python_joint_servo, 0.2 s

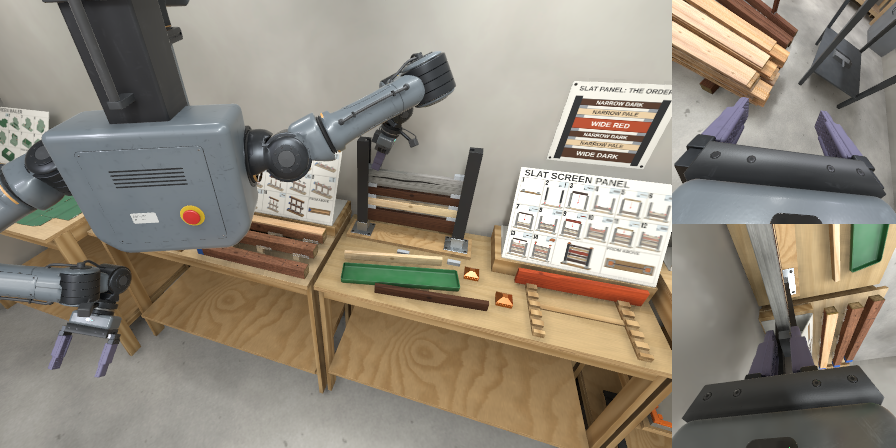R joints -15 114 0 100 -56 33 45, 429 -502 304, 12 28 -95, -93 38 0, 21. L joints -57 55 -57 142 56 -112 18, -190 273 131, -78 22 -59, 11 97 22, 94. Torso joints 407. Base. Camera -662 -333 840, 81 -1 -58, -4 -100 -4
right.servo_j([-0.264, 1.993, -0.003, 1.739, -0.981, 0.582, 0.784])
right.gripper.move(0.021)
left.servo_j([-0.999, 0.963, -0.993, 2.473, 0.974, -1.950, 0.316])
left.gripper.move(0.094)
torso.move(0.407)
base.move(0.000, 0.000, 0.000)

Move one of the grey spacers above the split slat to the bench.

right.gripper.move(0.000)
